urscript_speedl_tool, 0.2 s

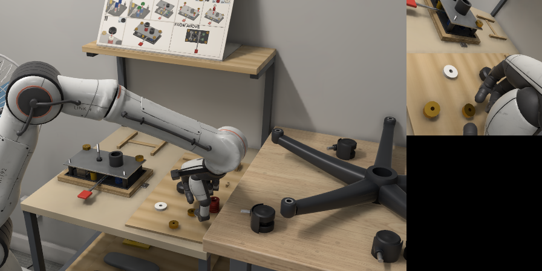R -17 752 1093, -2 100 4, -34 -5 94, 24, tips 24 35 154, 24 98 157, 9 62 106, -14 57 94, -30 55 85. Base. Camera 785, 0 44 90, 100 -1 0

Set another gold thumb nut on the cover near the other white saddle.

speedl(in_tool([0.001, 0.035, 0.008, 0.00, 0.02, -0.36]), a=5)
rq_move(217)
set_thumb([0.000, 0.002, 0.000])
set_index([0.000, 0.001, 0.000])
set_middle([0.000, 0.000, -0.005])
set_ring([-0.005, 0.000, 0.001])
set_little([-0.002, 0.000, -0.005])
set_base([0.000, 0.000, 0.00])
